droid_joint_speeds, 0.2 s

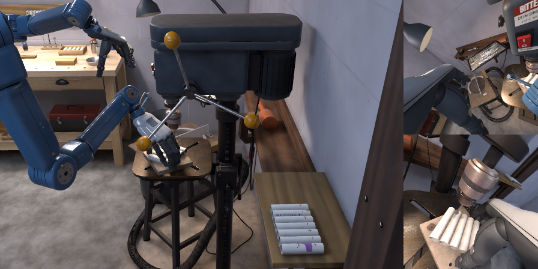R joints 9 1 -19 97 -36 -104 91, 648 -224 42, 9 0 -100, 18 -98 1, 121, tips 21 -4 176, 30 138 178, 6 138 178, -18 139 173, -38 134 152. L joints 61 35 -67 123 35 -98 73, 660 65 341, 0 0 -100, -100 0 0, 136, tips 21 16 175, 30 -149 177, 6 -149 178, -18 -150 173, -40 -147 146. Torso joints 765. Camera -268 -1356 934, 62 62 -48, 70 -71 -1

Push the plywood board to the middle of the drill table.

[-0.02, 0.00, 0.01, 0.20, -0.01, -0.15, -0.11, 0.08, 0.000, -0.015, 0.000, 0.000, 0.012, 0.000, 0.000, 0.011, 0.000, 0.000, 0.014, 0.000, 0.004, 0.012, -0.009, 0.00, 0.00, 0.00, 0.00, 0.00, 0.00, 0.00, 0.00, 0.000, 0.000, 0.000, 0.000, 0.000, 0.000, 0.000, 0.000, 0.000, 0.000, 0.000, 0.000, 0.000, 0.000, 0.000, 0.000]
